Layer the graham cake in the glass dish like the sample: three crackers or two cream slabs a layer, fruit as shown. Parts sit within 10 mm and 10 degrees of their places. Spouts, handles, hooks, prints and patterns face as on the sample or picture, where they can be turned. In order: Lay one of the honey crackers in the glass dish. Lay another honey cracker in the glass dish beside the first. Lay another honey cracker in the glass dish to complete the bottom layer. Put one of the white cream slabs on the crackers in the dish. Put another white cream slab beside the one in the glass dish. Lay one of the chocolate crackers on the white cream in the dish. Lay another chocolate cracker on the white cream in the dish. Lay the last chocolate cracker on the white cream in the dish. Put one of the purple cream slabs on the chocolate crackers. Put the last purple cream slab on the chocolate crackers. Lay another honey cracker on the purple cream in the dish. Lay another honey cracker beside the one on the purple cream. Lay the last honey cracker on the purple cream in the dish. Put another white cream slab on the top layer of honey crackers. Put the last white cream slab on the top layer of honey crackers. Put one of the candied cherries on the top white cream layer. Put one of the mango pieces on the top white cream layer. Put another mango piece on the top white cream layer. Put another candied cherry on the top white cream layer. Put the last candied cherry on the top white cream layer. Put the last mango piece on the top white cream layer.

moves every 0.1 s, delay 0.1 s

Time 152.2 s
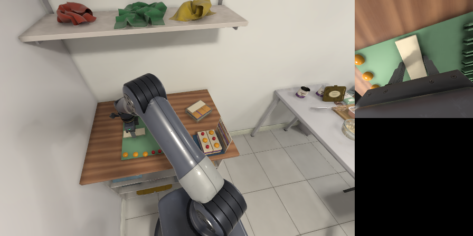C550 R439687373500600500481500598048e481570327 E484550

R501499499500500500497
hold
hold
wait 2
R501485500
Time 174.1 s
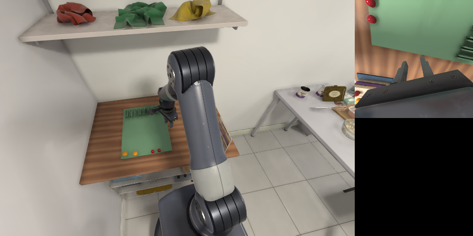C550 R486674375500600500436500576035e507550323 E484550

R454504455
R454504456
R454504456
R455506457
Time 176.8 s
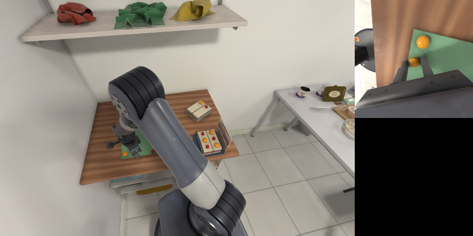C550 R447687340500600500436500576035e482556312 E484550

R501500500500500500500
R501500500500500500497
hold
R501500500500500500497
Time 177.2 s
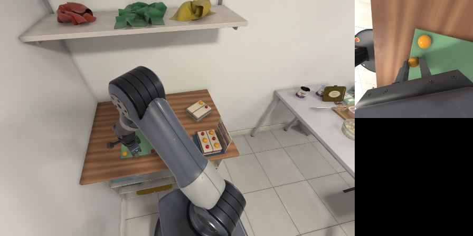C550 R447687340500600500436500577028e482556312 E484550

hold
hold
hold
R501500500500500500497
R501500500500500500496
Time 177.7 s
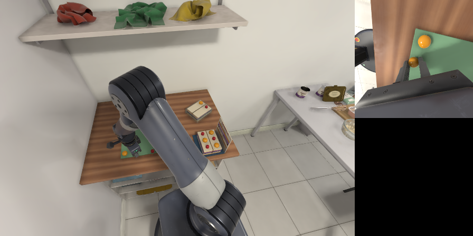C550 R447687340500600500436500577025e482556312 E484550

hold
hold
R501487499
R503474500
R511469506
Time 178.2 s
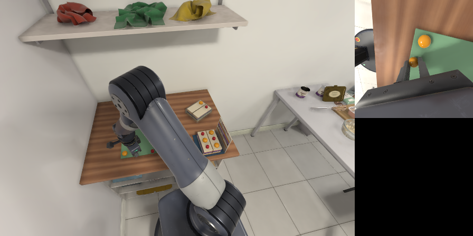C550 R447683340500600500436500577023e485553310 E484550

R521473515
R534482525
R545491533
R550496536
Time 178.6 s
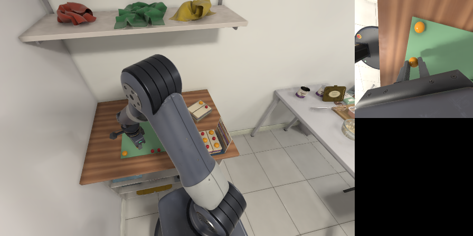C550 R458674348500600500436500577023e495547312 E484550

R551496536
R551496536
R550496536
R550497536
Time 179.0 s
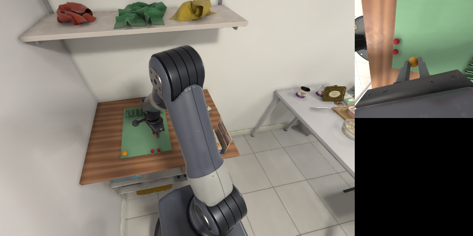C550 R477673362499600499436500577023e504547318 E484550

R551497537
R551496537501500499500
R550496536
R550496536
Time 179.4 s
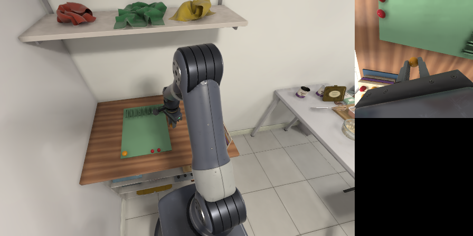C550 R501671380500600500436500577023e518550327 E484550

R550496536
R550497535
R550499536
R548501535
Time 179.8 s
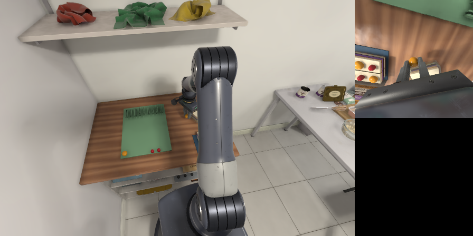C550 R523670396500600499436500577023e529555335 E484550

R546502533
R537502526
R526502518
R513501509
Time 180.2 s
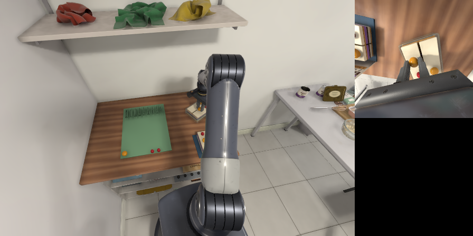C550 R539671408499600499436500577023e536562340 E484550

R505500502
R500499499
hold
hold
hold
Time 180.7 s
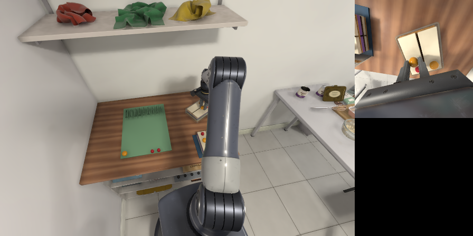C550 R543672411500600500436500577023e538564342 E484550

R499499499
R499499498
hold
hold
hold
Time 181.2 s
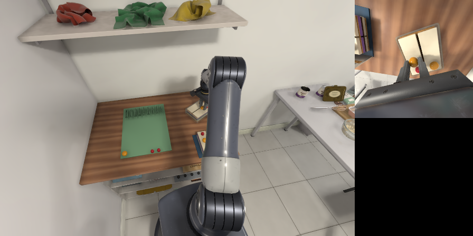C550 R542672411500600500436500577023e538564342 E484550

R499507500
R499513500
R499513500
R500510500500500500509
hold
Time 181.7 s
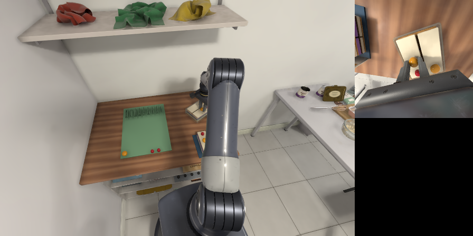C550 R542676411500600500436500577023e537566343 E484550

R501501499
hold
hold
R500499499
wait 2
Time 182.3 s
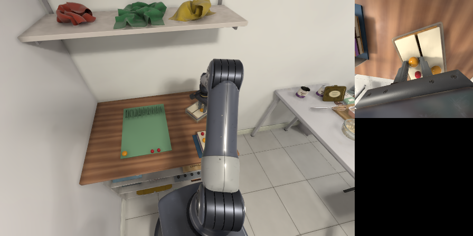C550 R542677411500600500436500577032e538567344 E484550

R499486497
R495474493501500500494
R480480479
R465495462
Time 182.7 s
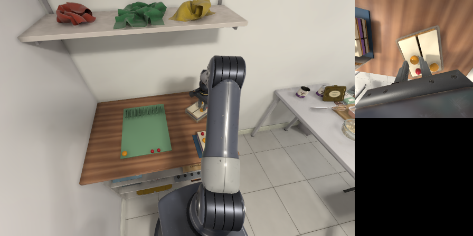C550 R538671407500600501436499577026e535560339 E484550

R457503454
R456505452
R455506451
R455506451
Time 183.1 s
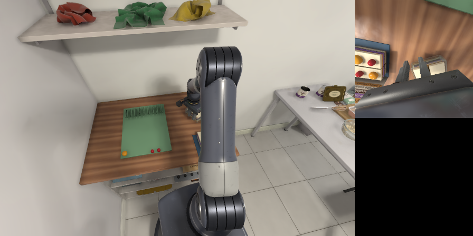C550 R522672389500600501436500577026e528553332 E484550

R455506452
R455506451499501501500
R455506451
R456506452
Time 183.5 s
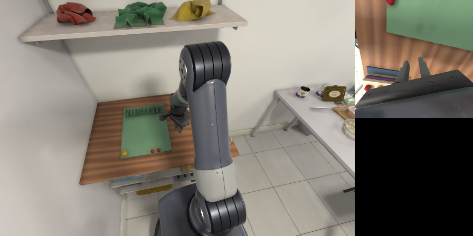C550 R500675365500600501437500577026e515546321 E484550

R456507453
R458509455
R466510464
R476509475
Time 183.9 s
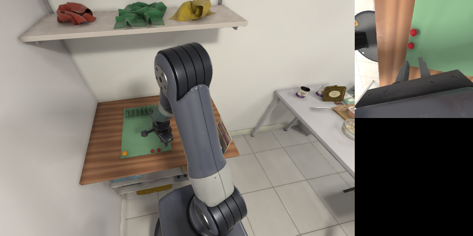C550 R482679347500600501437500577026e503545314 E484550

R488506488
R497502496
hold
hold
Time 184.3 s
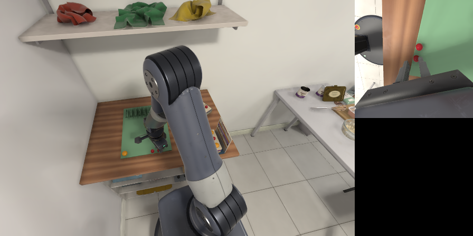C550 R479681343500600500437500577026e501546313 E484550

hold
hold
R501500501
hold
hold
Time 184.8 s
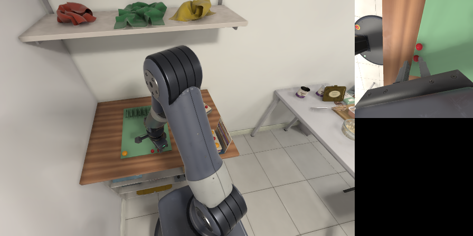C550 R479681343500600500437500577026e501546314 E484550

hold
R500502503
R498505505
R498508504
R500510501
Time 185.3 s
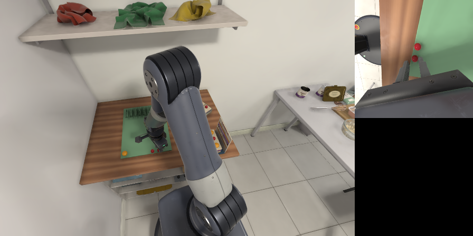C550 R479682345500600500437500577026e500547315 E484550

R501511500
R501510500
R501506499
hold
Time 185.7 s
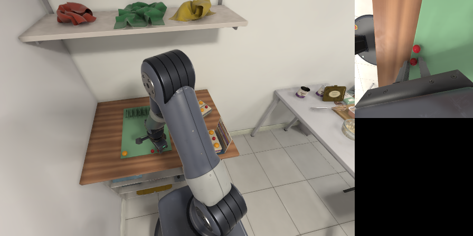C550 R479687345500600500437500577026e498550318 E484550

hold
R501501499500499500497
hold
R500500500500500501497
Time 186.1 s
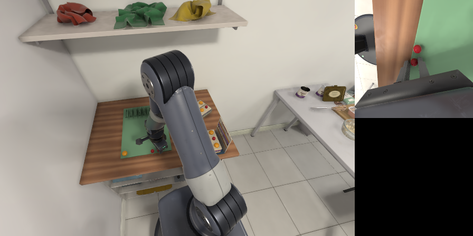C550 R479687345500600500436500577023e498550318 E484550

hold
R500500500500500500497
hold
hold
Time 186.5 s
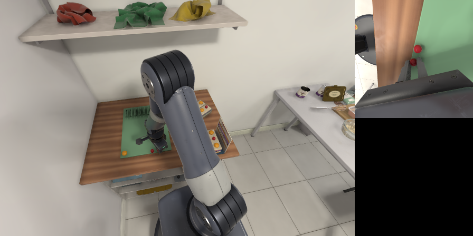C550 R478687345500600500436500577018e498550318 E484550

hold
R501487500
R502474502
R509469509
R517473520
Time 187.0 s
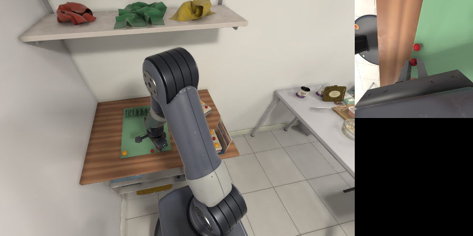C550 R479681345500600500436500577018e501547315 E484550

R527482535
R534490546
R538495549
R538495550
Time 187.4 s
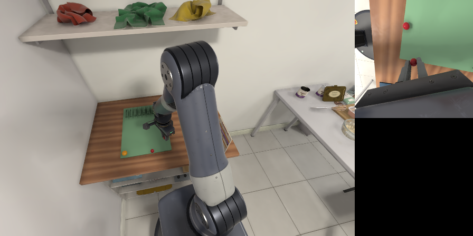C550 R489673359500600500436500577018e510544317 E484550

R538495550
R538495550
R539495550
R538496549
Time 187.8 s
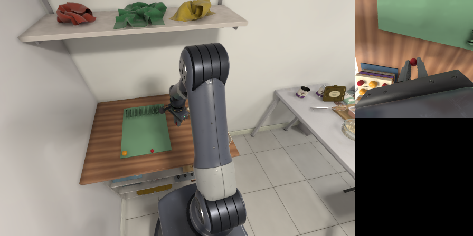C550 R505671382499600499436500577018e519549327 E484550

R538496549
R537497549
R536499548
R535502545
